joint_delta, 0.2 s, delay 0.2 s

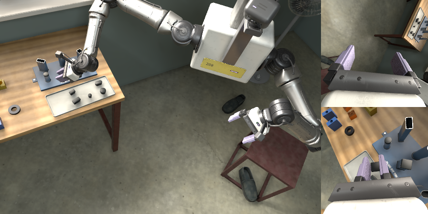R joints 52 106 -85 110 29 -61 -68, 292 -742 120, 22 -74 -63, -96 -28 0, 23. L joints 72 38 -49 126 89 -88 -125, 427 83 318, 17 -54 -83, -51 -77 39, 94. Torso joints 322. Camera 968 -264 1175, -53 2 -85, -22 96 16

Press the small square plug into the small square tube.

R504556475564556373610477 L498501499501498501499500 T502
